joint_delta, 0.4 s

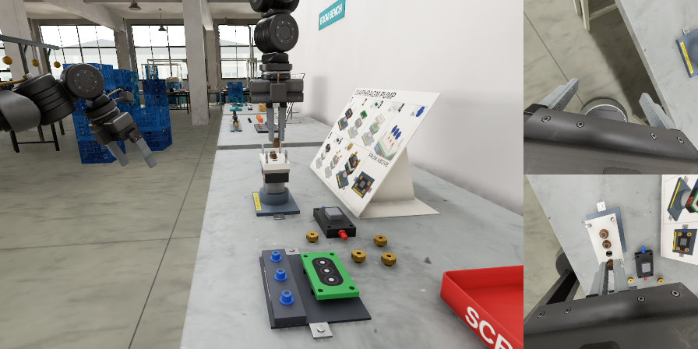R joints 86 14 -110 74 -69 2 111, 581 -150 176, 0 0 -100, 64 -77 0, 11. L joints -6 2 -16 121 0 -90 16, 427 158 111, 40 -12 -91, -3 -99 11, 110. Torso joints 912. Base. Camera -7 -512 298, 79 54 -29, 56 -83 -2

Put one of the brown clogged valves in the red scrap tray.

R521633481629514479489489 L502500499503502495499500 T497 B500500500
